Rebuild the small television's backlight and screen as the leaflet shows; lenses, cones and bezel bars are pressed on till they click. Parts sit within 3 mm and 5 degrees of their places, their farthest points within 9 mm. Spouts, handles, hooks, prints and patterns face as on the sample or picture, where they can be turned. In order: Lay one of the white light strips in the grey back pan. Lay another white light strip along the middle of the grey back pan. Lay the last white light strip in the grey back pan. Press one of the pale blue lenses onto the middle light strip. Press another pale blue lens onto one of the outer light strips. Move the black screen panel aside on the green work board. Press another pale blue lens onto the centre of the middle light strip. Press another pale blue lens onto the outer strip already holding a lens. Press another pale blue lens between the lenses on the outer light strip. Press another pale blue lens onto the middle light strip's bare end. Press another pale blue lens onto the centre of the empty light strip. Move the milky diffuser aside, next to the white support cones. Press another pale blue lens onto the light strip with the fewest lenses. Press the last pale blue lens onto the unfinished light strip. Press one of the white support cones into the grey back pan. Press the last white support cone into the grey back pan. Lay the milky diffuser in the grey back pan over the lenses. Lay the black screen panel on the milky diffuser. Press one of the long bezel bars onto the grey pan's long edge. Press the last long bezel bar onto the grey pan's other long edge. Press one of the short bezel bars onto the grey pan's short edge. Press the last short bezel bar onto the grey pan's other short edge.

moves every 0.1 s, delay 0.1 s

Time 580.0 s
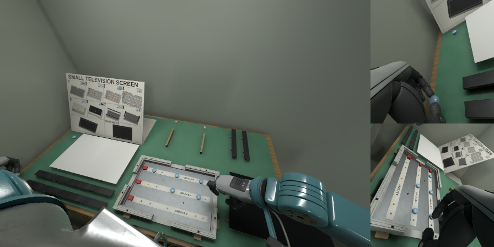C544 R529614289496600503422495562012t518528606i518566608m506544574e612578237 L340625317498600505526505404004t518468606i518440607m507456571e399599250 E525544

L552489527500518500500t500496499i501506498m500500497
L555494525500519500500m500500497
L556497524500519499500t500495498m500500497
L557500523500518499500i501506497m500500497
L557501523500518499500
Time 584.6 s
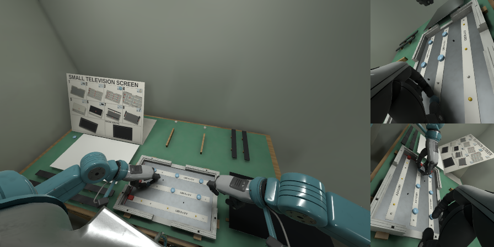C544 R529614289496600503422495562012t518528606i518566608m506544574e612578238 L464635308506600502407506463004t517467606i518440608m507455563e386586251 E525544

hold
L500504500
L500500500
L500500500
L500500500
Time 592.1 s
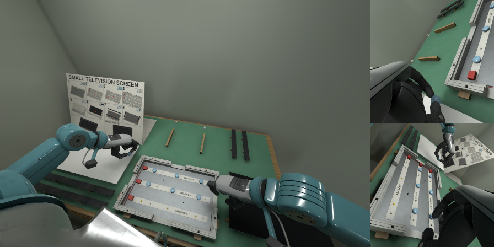C544 R529614289496600503422495562012t518528606i518566608m506544574e612578237 L446623333503600504419505441004t518467607i519441608m507455563e383582261 E525544

L554501471499532500500
L551502466499533499500
L548502462499533499500e509502533
L546502461500533499500e516510532
L545502460500533499500e524518531
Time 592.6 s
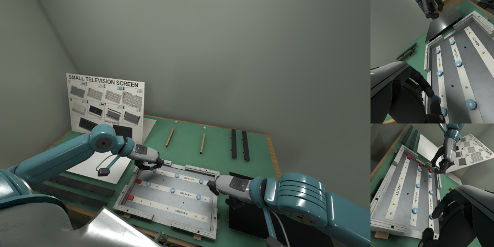C544 R529614289496600503422495562012t518528606i518566608m506544574e612577237 L472624314504600501400504496004t518467607i519441608m507455563e386581278 E525544

L541504458499531500500e529523526
L530508454499523500500
L518511452499514499500
L506511459500506499500
L500509471
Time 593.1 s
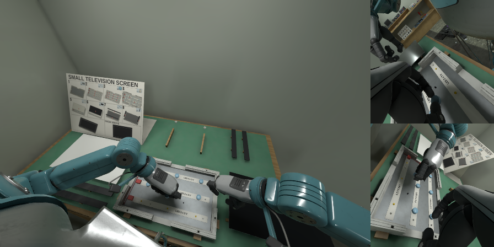C544 R529614289496600503422495562012t518528606i518566608m506544574e612577237 L486628291504600499405504531004t518467607i519441608m507455563e394590281 E525544

L499506485
L500502495499500500500
hold
hold
L500509501t500493496i501506498
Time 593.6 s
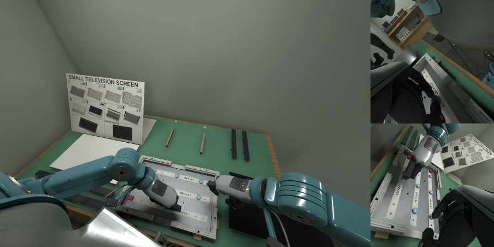C544 R529614289496600503422495562012t518528606i518566608m506544574e612577237 L485629287504600498405505531004t518467607i519441608m507455563e393590279 E525544

L500517501500501499500t500490494i501509496
L499516501
L499511501t501489494i502511495
L500509500
L500511500
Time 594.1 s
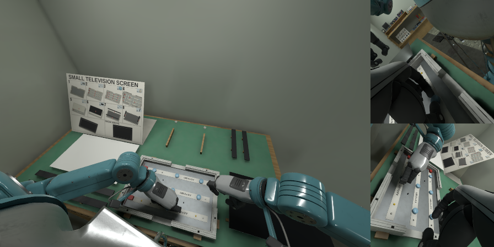C544 R529614289496600503422495562012t518528606i518566608m506544574e612578237 L485635288506600499405506532003t518466605i520441609m507455563e393591277 E525544

L499511500
Lt501490497m500499499
L500506499
L500502499
L500501499
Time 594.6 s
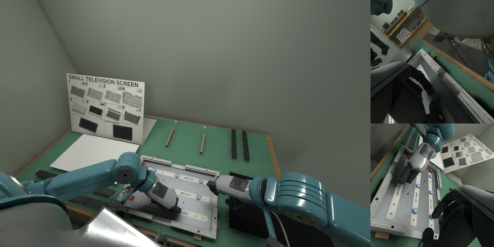C544 R529614289496600503422495562012t518528606i518566608m506544574e612578237 L485635288505600498405506532003t518466605i520441609m507455562e393591277 E525544

hold
hold
L500502500t501493497i500509495
L500501500t501497499i500503498
Lt500501500i500499500
L500499500t500502500
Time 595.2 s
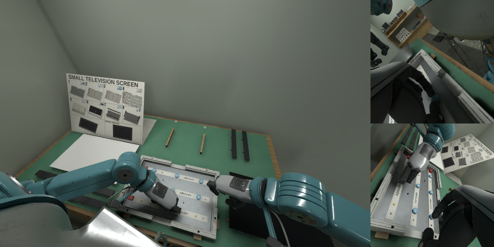C544 R529614289496600503422495562012t518528606i518566608m506544574e612577237 L485634288505600498405505532004t517466606i520441609m507455562e393591278 E525544

L501489502t500503500i500498500e502501502
L503477507500498500500t500503500i500497500
L510471521500493500500t500505501i499493500m500501504
L517470536500487501500t500503500i499495499m500501506
L521472545500483501500t500502500i498497499
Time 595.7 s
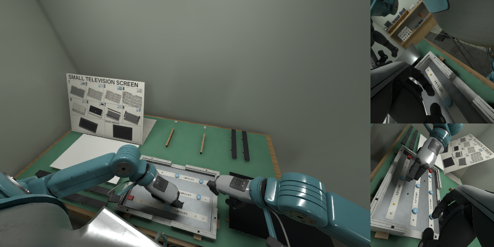C544 R529614289496600503422495562012t518528606i518566608m506544574e612577237 L488625294505600499403505525011t517471606i519435609m507455564e398592284 E525544

L521475545500482500500m499500506
L517481536500486500500m499500505
L511487525500490500500m500501505
L506494512
L502498504
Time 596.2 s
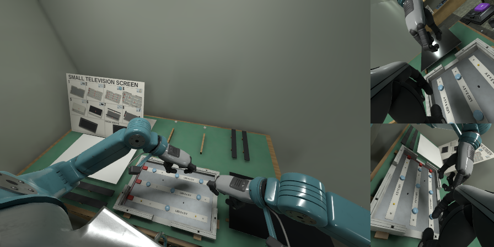C544 R529614289496600503422495562012t518528606i518566608m506544574e612577237 L497615312504600499400504501012t518472606i518434608m506457573e409595293 E525544

Lm500500501
hold
hold
B499501504
B499505517
B499511535
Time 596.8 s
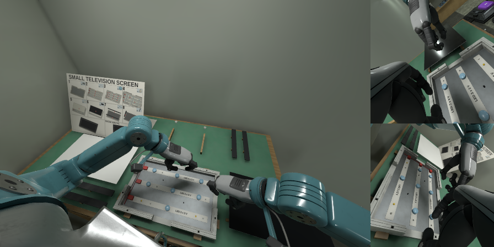C544 R529614289496600503422495562012t518528606i518566608m506544574e611577239 L497615313505600500400505501012t518472606i518434608m506457574e407595293 E525544

B498516550
B497520559
B496521563
B497519560
B498516551
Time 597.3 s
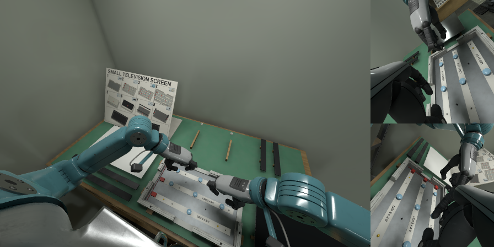C544 R529614289496600503422495562012t518528606i518566608m506544574e611577240 L497615312505600500400505501012t518472606i518434608m506457574e406595292 E525544

B498512538
B499506521
hold
hold
hold
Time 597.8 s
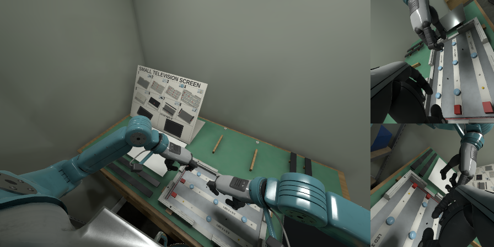C544 R529614289496600503422495562012t518528606i518566608m506544574e612577237 L497615312505600500400505501012t518472606i518434608m506457574e408595293 E525544

hold
hold
hold
E498500
E483503
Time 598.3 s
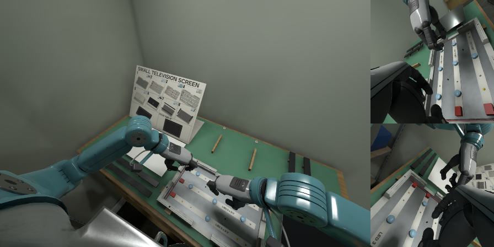C544 R529614289496600503422495562012t518528606i518566608m506544574e612577237 L497615312505600500400505501012t518472606i518434608m506457574e408595293 E525544

E459508
E440512
E440512
E459508
hold
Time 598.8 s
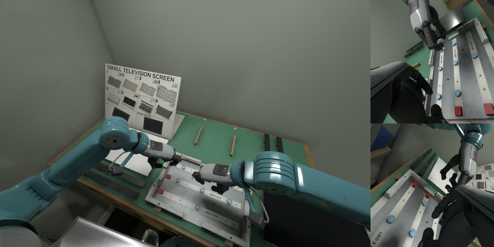C547 R514613295495600502409495540012t518528606i518566608m506544574e607577266 L477614310505600501403505476012t518472606i518434608m506457574e396594269 E511547

hold
hold
hold
hold
hold
R493501505500506501500 L490502509499496499500i500501500
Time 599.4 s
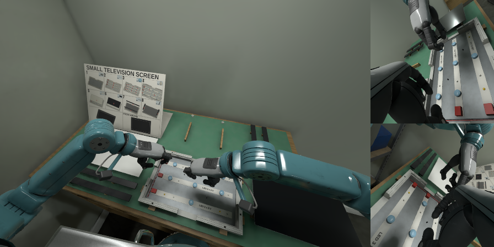C547 R512613295495600502408495538012t518528606i518566608m506544574e606577269 L475614309505600501404505473012t518472606i518434608m506457574e395594266 E509547

R486502510499512502500t500503499i500497499m500500499 L478503519499492499500t500497500i500503499m500500499
R476503515498519503500t500501500i500499500m499500500 L465505530498488498500t500498501i500502500m499500500
R470503520498525504500t500503499i500497499m500500499 L457505538498485497500t500497500i500503499m500500499
R467503522498528505500t500500501i500500501m500500501 L453506542497483497500t500500501i500500501m500500501
R466504523498529505500 L451505543497482497500i500499500e492493497
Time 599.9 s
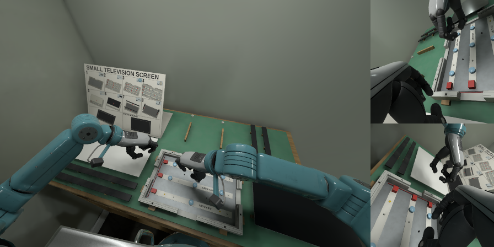C547 R498615305489599501431491572009t518530606i518564608m506544574e592586272 L454616327509600498414507449008t518470607i518436608m506457574e388589263 E509547

R465504523498530505500 L451504543497482497500t500501500i500499500e495495499
R465504523498530504500 L450504540497482497500e496495502
R466504523499530504500 L446503535498482498500e494493500
R467505522499530505500 L442503528498481498500e493493497
R468507520499530505500e450501502 L439501519497481497500
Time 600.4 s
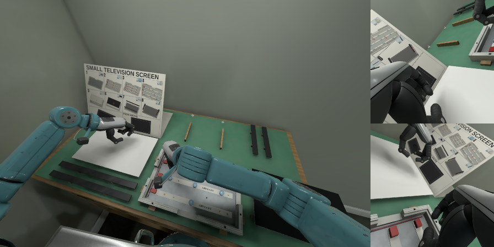C547 R481617316482598504474491596009t517530607i518564608m506544575e564595274 L429618344515599497434508426009t518471606i518435608m506457574e385586262 E509547

R470510519498529504500e455490510 L437501511497482497500
R470515519498528504500e456484512 L436503507497482498500
R471518519499526504500e457483508 L436507504497482498500
R478517514499521504500e466485505 L438512503497482498500
R487513508499515503500e477489503 L443517503498483498500
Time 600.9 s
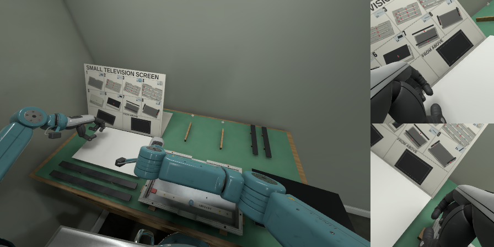C547 R466626326478597510525495597009t517530607i518564608m506544575e542588278 L393622349523597498465506406009t518471606i518435608m506457574e381582258 E509547

R495507504e489494502 L457517503498487498500
L471514502498491499500
R500500500501500500500 L485508501
R500500500
hold
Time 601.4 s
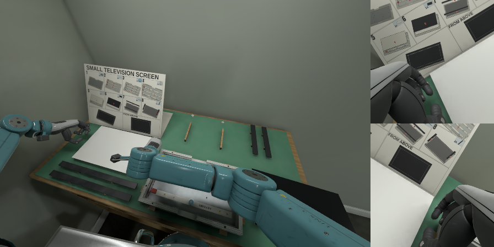C547 R465627327478597512529495596009t517530607i518564608m506544575e539586278 L382627349525597498476505403009t518471606i518435608m506457574e381582259 E509547

hold
hold
hold
L501500501
hold
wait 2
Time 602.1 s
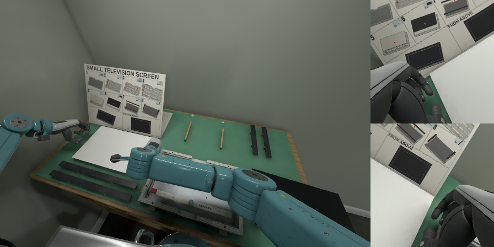C547 R465627327478597512528495596009t517530607i518564608m506544575e539586278 L382627349524597498476504403009t518471606i518435608m506457574e381582259 E509547

Le505507501
Le515518505
Le523524509
L500500500e527523513
Le528521516
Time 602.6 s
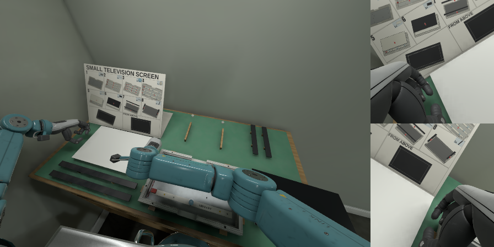C547 R465626327478597512528495596009t517530607i518564608m506544575e539586278 L382626349525597499476505403009t518471606i518435608m506457574e389590262 E509547

Le528518518
Le528514519
Le520508514
hold
hold
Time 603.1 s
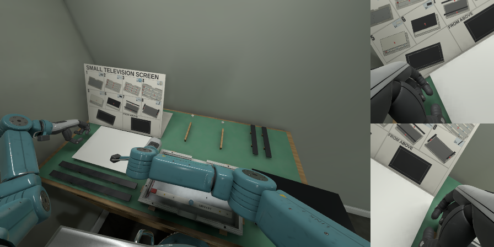C547 R465626327478597512528495596009t517530607i518564608m506544575e539586278 L382626349525597499476505403009t518471606i518435608m506457574e400596270 E509547

R500501500 L500501500
R500505500 L499505500500499500500
R499510500e500498502 L499510499
R499514500e500495504 L499514499
R499515500e500498502 L499515500
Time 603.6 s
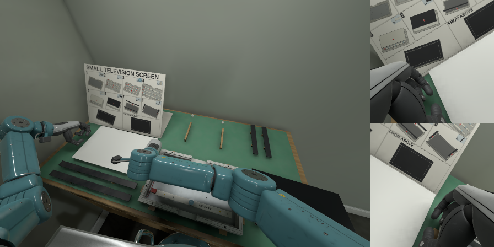C547 R464630327478597512529495596009t517530607i518564608m506544575e539585279 L381630349525597499477505403009t518471606i518435608m506457574e400597269 E509547

R500512499e500501498 L500513500
R500508500 L501509500
R499504500
R498502500 L502501499
R495500501 L505500499
